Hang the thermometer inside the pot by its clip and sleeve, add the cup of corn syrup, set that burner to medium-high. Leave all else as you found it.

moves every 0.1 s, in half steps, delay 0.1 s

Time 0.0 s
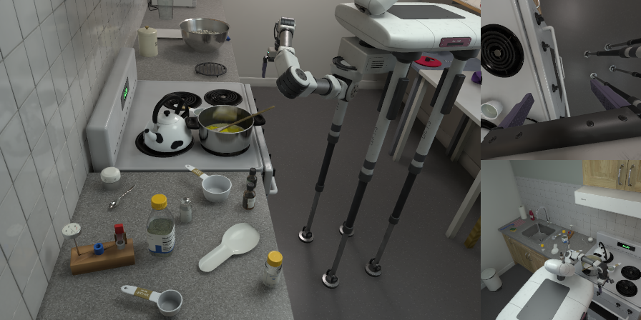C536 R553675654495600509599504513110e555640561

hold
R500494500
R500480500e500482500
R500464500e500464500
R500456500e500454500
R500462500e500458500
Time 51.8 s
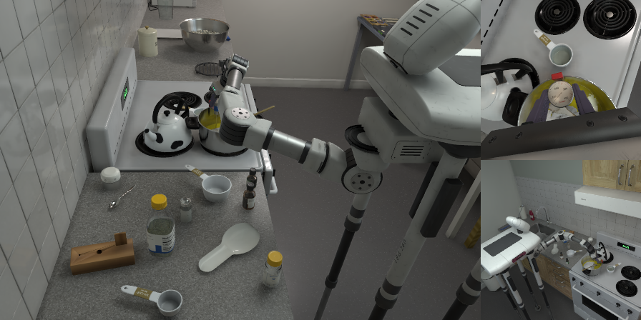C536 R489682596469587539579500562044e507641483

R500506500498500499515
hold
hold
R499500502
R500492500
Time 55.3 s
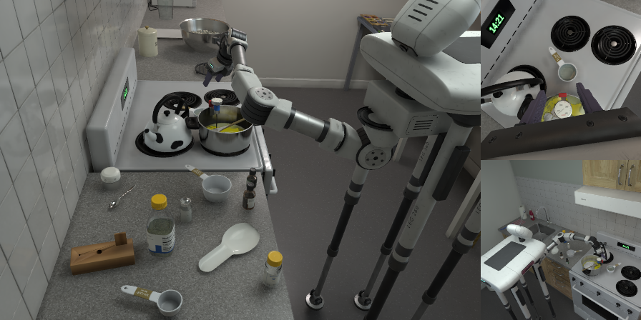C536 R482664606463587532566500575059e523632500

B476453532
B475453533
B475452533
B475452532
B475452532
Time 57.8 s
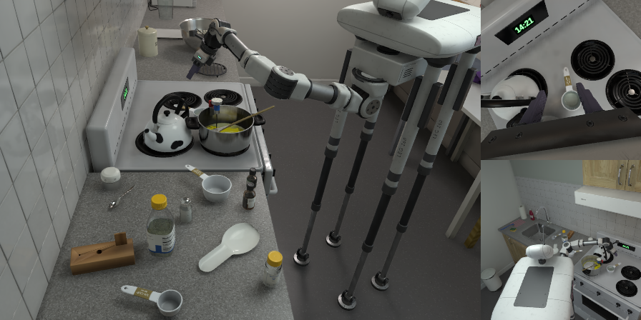C536 R462664621453587515530500595059e542632541

hold
R498514503499500497500
R495530507
R489554512497502493500
R486570517497504491500
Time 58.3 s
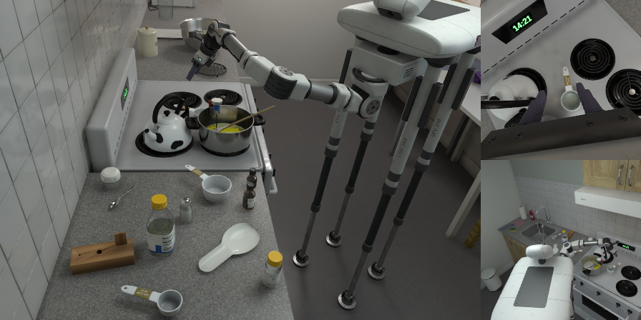C536 R461667621454588514530500595059e542633542

R486580520498504489500
R488578518497502491500
R488562514497502493500
R492542512499502494500
R497520505
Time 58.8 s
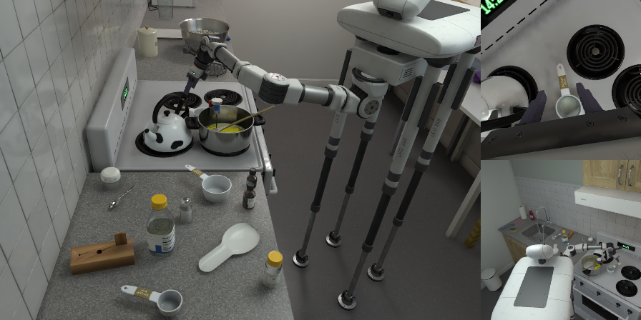C536 R458685626462592513533500595059e538642549

hold
R500500500
hold
R500502500500500500492
R500512500
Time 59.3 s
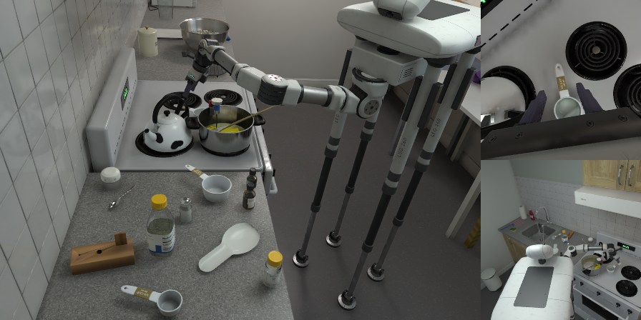C536 R457688626463592513533500594059e537643550

R501526498
R501546498
R501562498
R500568500
R500560500
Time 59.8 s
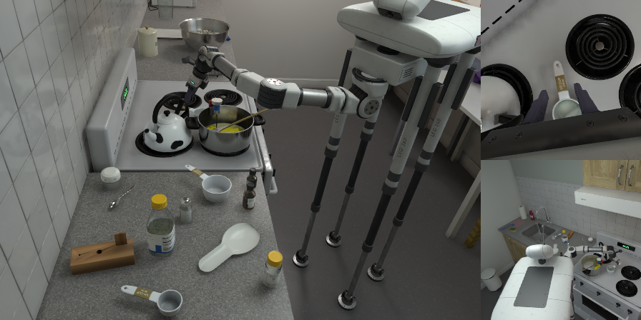C536 R457696626463592513533500594051e537647549

R500550500
R501542498
R500534500
R498528499499502502500
R500516500
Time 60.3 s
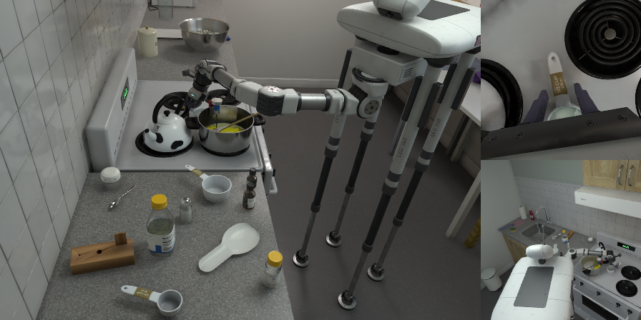C536 R457709626463592513533500594051e537654549

R501506498500500500500
R500500500
hold
R500500500500500500467
hold
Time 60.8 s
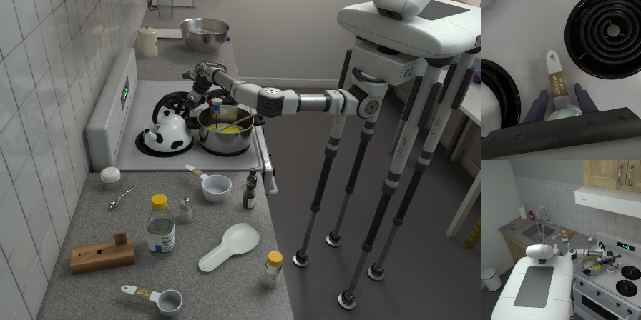C536 R457711626463592513533500594051e537654549

hold
hold
hold
hold
R500498500
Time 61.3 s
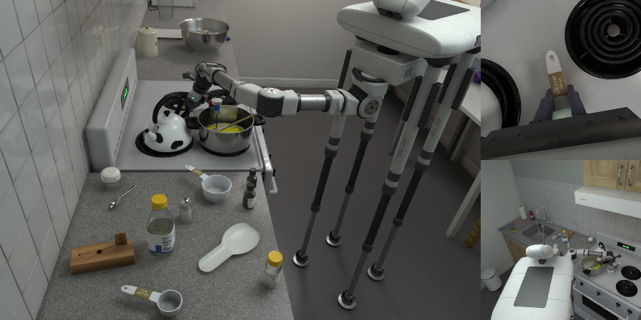C536 R457711626463592513533500594027e537654548

R500490500
R500476500
R500458500
R500442500
R500426500
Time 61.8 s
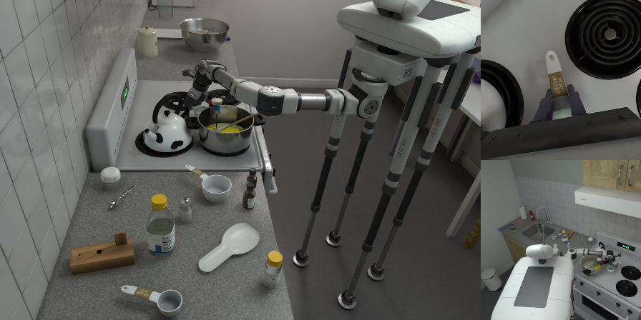C536 R457707626463592513533500594027e537652548

R500412500
R499398497
R503390492498496499500
R509390480498486499500
R517396465500476500500
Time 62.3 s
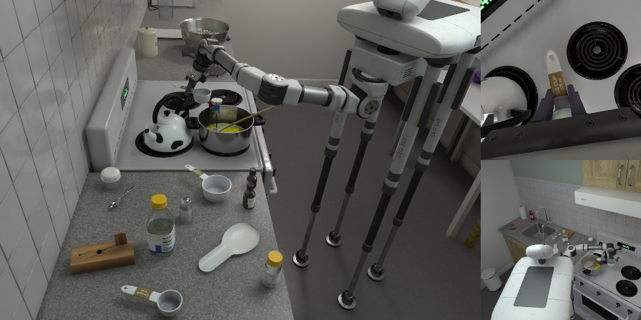C536 R457684625463592513532500595027e538641549

R525422449500468500500
R531446441500462500500
R533468438499460497500
R533476438499460497500
R532482439498460499500e520484463
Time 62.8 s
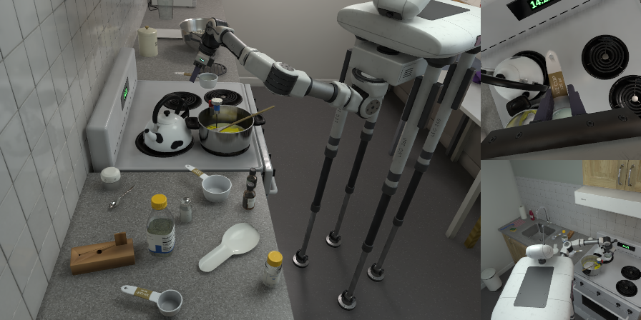C536 R464665613461592502505500600027e543629542

R533486438500460500500
R533492438500460500500
R533498438498460499500
R535504439499460497500
R535508439499462497500
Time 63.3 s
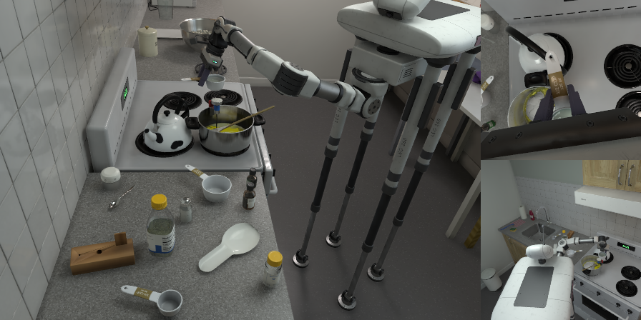C536 R472663597462592488469500595027e548625533

R531508444500464500500
R530508450500468500500
R526508459500472500500
R520506468499478497500
R514504476499484497500
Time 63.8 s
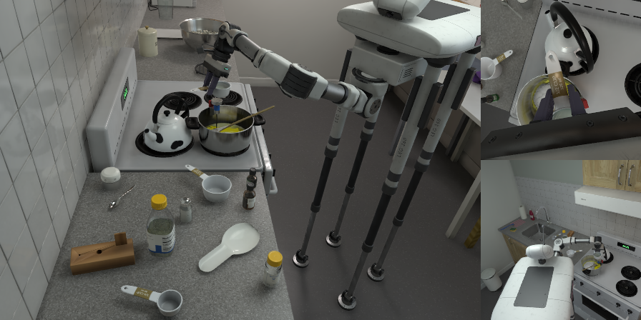C536 R480665583468592477442500581027e553623525

R509502484501490498500
R506500492500494500500
hold
hold
hold
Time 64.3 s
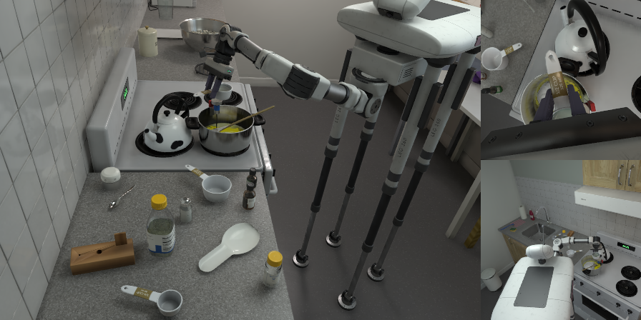C536 R482666579471592474435500576027e555622523

hold
hold
hold
hold
hold
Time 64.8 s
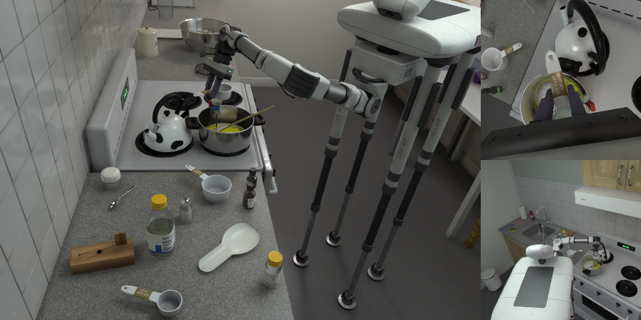C536 R482666579470592474435500576027e555622523

hold
hold
hold
R500498500506500502500
R500498500511500505500
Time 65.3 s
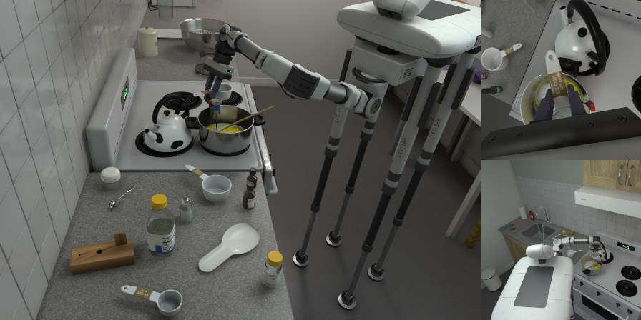C536 R482666579470592474435500576027e555622523

R502496501517500507500
R501496503520502509500
R499494504526500511500
R498494503530500513500
R499494504531500514500
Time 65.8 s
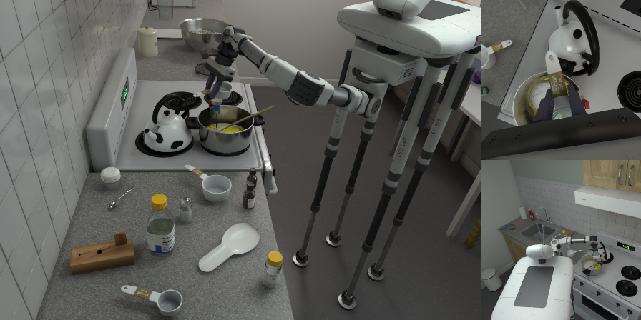C536 R482665580464592488436484575027e558625516

R501494503531500514500
R501492503533500515500
R499492502533500515500
R499494502531500514500
R501494503531500514500e526560462
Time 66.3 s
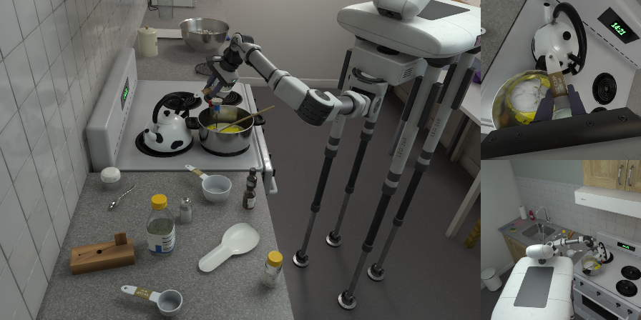C536 R482663580452586514440455566027e565635504

R501494503531500514500
R502494501533500515500
R500494500533500515500
R500494500533500515500
R502496501531502514500
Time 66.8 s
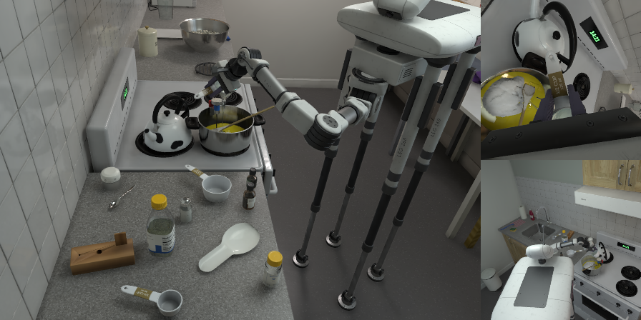C536 R481662580441572536447431550027e573651495

R503496499531500514500
R501496498531500514500
R501496498531500514500
R501498498533500515500
R502498497533500515500
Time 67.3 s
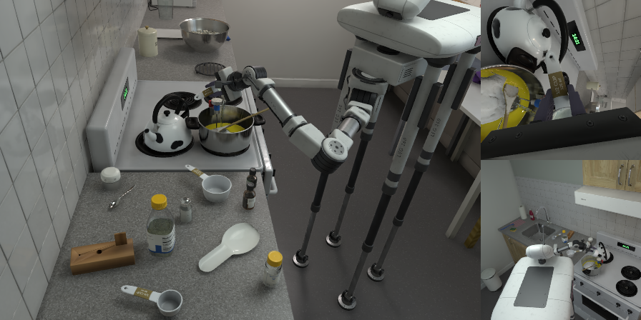C536 R482661580433551554458414528027e580669491

R502498497531500514500
R502498497530500516500
R502498497532500517500
R503500495533500515500
R503502495531500514500
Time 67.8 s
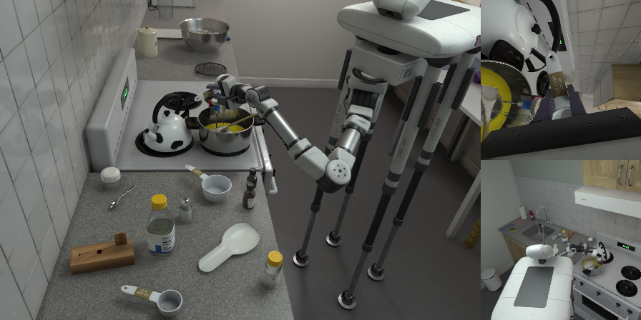C536 R482661579427524565470404502027e589690493

R503502495531500514500
R503502495531500514500
R503502495531500514500
R503504495527500514500
R501504496524500511500
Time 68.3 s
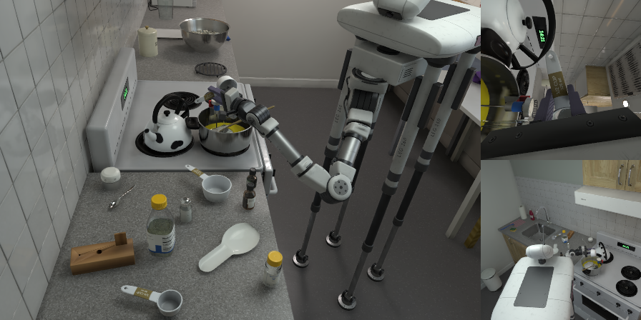C536 R483662577426496567483405475026e596710502

R499502497519500508500
R501502498513500506500
hold
hold
hold
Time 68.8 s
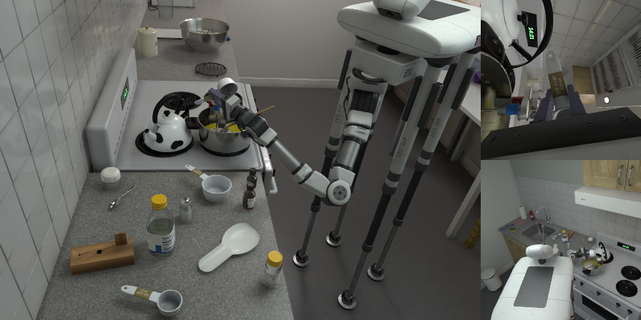C536 R483662576427481565490408462026e599719509

hold
hold
hold
hold
hold
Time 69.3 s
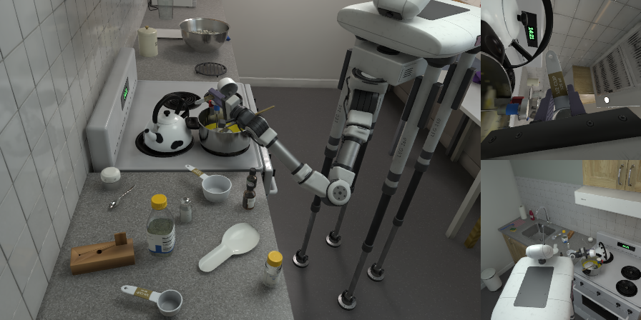C536 R483662576427481566490408462026e599719508

hold
hold
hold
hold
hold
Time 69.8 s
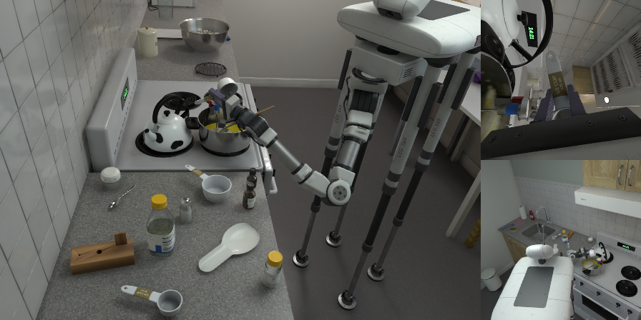C536 R483662576427481566490408462026e599719508

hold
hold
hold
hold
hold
